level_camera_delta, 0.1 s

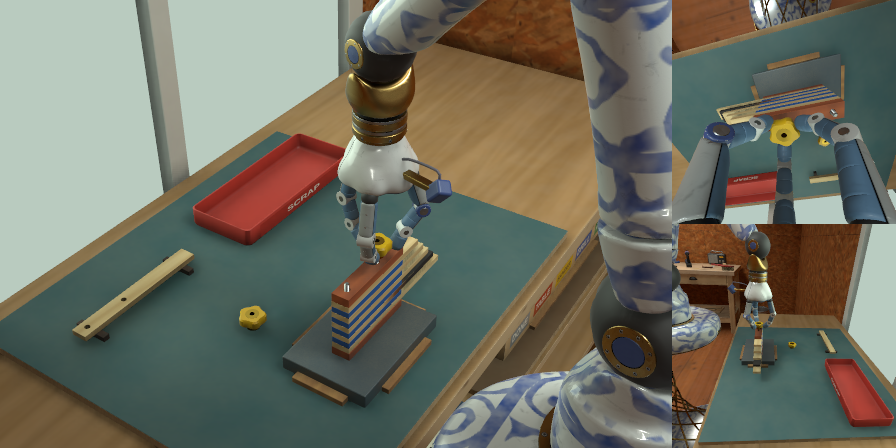R 43 633 845, 0 100 0, -97 0 -23, 29, tips 0 -22 146, 19 11 146, -20 12 146. Base. Camera 1638, -1 58 81, 100 1 0

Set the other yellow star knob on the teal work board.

R500491500500500500485t500509497i490494495m509494496 B500500500
